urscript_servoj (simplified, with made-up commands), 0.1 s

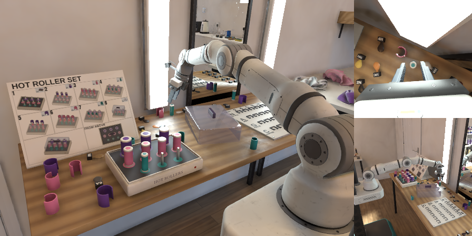R joints 13 71 35 15 59 -48, 866 -140 95, 31 16 -94, 47 -88 1, 40. Torso joints 489. Base. Camera -124 524 533, 74 -52 -41, -56 -83 3
servoj([0.2328, 1.2455, 0.6077, 0.2648, 1.0285, -0.8327])
rq_move(163)
set_torso([0.489])
set_base([0.000, 0.000, 0.0000])

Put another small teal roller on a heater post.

servoj([0.2307, 1.2604, 0.6005, 0.2650, 1.0208, -0.8322])
